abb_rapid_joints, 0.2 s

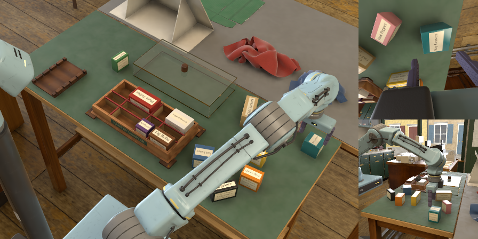R joints 21 63 22 56 -43 76 -23, 726 -137 96, 0 1 -100, 2 -100 -1, 70. Torso joints 583. Base. Camera -264 -338 1219, 53 37 -76, 60 -80 3
MoveAbsJ [20.8,63.1,22.2,56.0,-43.0,76.1,-23.2], vmax, fine, tool0;
g_MoveTo 69.7;
Set_torso [582.8];
Set_base [0.0,0.0,0.0];

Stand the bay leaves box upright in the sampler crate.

MoveAbsJ [20.5,64.1,21.5,53.5,-43.3,77.7,-23.4], vmax, fine, tool0;
Set_base [0.0,-0.2,0.0];
